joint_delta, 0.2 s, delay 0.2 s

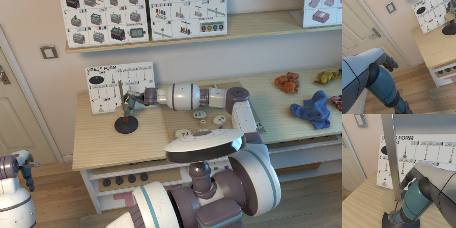R joints 112 29 -92 91 48 -45 97, 883 95 948, 9 57 -82, 99 -11 3, 47, tips 22 12 153, 22 101 154, 9 56 79. L joints 27 60 46 120 71 -103 7, 503 597 1106, 0 0 -100, -100 0 0, 119, tips 22 14 152, 30 -130 154, 6 -130 154. Torso joints 410. Base. Camera -305 301 2150, 63 -27 -73, -38 -92 1

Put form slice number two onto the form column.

R525567499552529494488506t500495500i499505500m500499503 L500500499501500500500500 B500500500
